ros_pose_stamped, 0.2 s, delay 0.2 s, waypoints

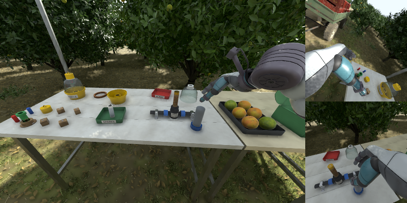R 704 -262 195, 35 48 -81, 81 -59 0, 51, tips 21 23 153, 34 94 155, 9 95 155. L 550 590 296, 88 11 -46, 20 -97 14, 119, tips 21 14 152, 30 -130 154, 6 -130 154. Base. Head -1 30. Camera 272 -2 420, 86 -2 -51, -3 -100 0
right_pose: {position: {x: 0.7044, y: -0.2615, z: 0.1946}, orientation: {x: -0.848, y: -0.428, z: -0.276, w: 0.142}}
right_gripper: {position: 0.0514}
right_thumb: {thumb_x: 0.0213, thumb_y: 0.0225, thumb_z: 0.1531}
right_index: {index_x: 0.0337, index_y: 0.0939, index_z: 0.1548}
right_middle: {middle_x: 0.0092, middle_y: 0.0947, middle_z: 0.1545}
left_pose: {position: {x: 0.5503, y: 0.5904, z: 0.2963}, orientation: {x: 0.845, y: 0.122, z: 0.521, w: 0.009}}
left_gripper: {position: 0.1190}
left_thumb: {thumb_x: 0.0213, thumb_y: 0.0135, thumb_z: 0.1519}
left_index: {index_x: 0.0299, index_y: -0.1296, index_z: 0.1536}
left_middle: {middle_x: 0.0058, middle_y: -0.1301, middle_z: 0.1545}
base: {forward: 0.0000, left: 0.0000, turn_left: 0.000}
head: {pan: -0.025, tilt: 0.530}

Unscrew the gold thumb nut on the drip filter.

right_pose: {position: {x: 0.7182, y: -0.2453, z: 0.2103}, orientation: {x: -0.912, y: -0.315, z: -0.247, w: 0.086}}
right_gripper: {position: 0.0456}
right_thumb: {thumb_x: 0.0218, thumb_y: 0.0269, thumb_z: 0.1526}
right_index: {index_x: 0.0337, index_y: 0.0905, index_z: 0.1542}
right_middle: {middle_x: 0.0092, middle_y: 0.0917, middle_z: 0.1541}
left_pose: {position: {x: 0.5500, y: 0.5907, z: 0.2964}, orientation: {x: 0.844, y: 0.122, z: 0.522, w: 0.009}}
base: {forward: 0.0001, left: 0.0000, turn_left: 0.000}
head: {pan: -0.022, tilt: 0.529}
